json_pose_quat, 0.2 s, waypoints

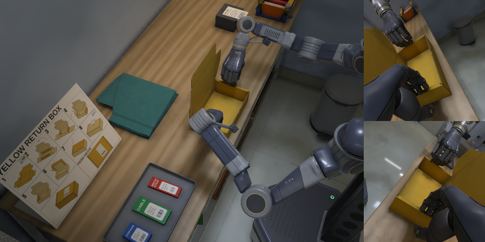R 528 -154 887, -7 5 -100, 2 100 5, 28, tips 15 24 124, 21 68 124, 4 66 123, -12 71 122, -27 73 109. L 501 126 885, -6 -5 -100, -13 99 -5, 29, tips 15 -23 124, 21 -70 125, 4 -66 121, -12 -68 120, -28 -73 109. Base. Camera 250 909 2008, 28 -54 -79, -90 -44 -1
{"right": {"position": [0.528, -0.154, 0.887], "rotation": [0.035, -0.010, -0.999, -0.025], "gripper": 0.028, "thumb": [0.015, 0.024, 0.124], "index": [0.021, 0.068, 0.124], "middle": [0.004, 0.066, 0.123], "ring": [-0.012, 0.071, 0.122], "little": [-0.027, 0.073, 0.109]}, "left": {"position": [0.501, 0.126, 0.885], "rotation": [0.030, 0.063, -0.997, 0.026], "gripper": 0.029, "thumb": [0.015, -0.023, 0.124], "index": [0.021, -0.070, 0.125], "middle": [0.004, -0.066, 0.121], "ring": [-0.012, -0.068, 0.120], "little": [-0.028, -0.073, 0.109]}, "base": [0.000, 0.000, 0.000]}

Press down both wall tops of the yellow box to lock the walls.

{"right": {"position": [0.527, -0.157, 0.857], "rotation": [0.050, -0.011, -0.999, 0.000], "gripper": 0.037, "index": [0.021, 0.075, 0.127], "middle": [0.004, 0.077, 0.128], "ring": [-0.012, 0.072, 0.123]}, "left": {"position": [0.500, 0.129, 0.858], "rotation": [0.049, 0.063, -0.997, 0.003], "gripper": 0.036, "index": [0.021, -0.071, 0.126], "middle": [0.003, -0.078, 0.129], "ring": [-0.012, -0.076, 0.123]}}
